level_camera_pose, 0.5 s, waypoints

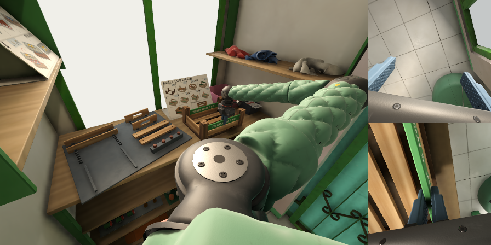R 267 577 853, 0 100 0, 49 0 -87, 8. L -531 610 -406, -11 98 -14, 7 15 99, 110. Base. Head -72 34. Camera 662, 0 56 83, 100 0 0
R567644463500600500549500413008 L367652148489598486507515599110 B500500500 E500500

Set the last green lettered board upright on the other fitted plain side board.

R567647463500600500549500413022 L367653148
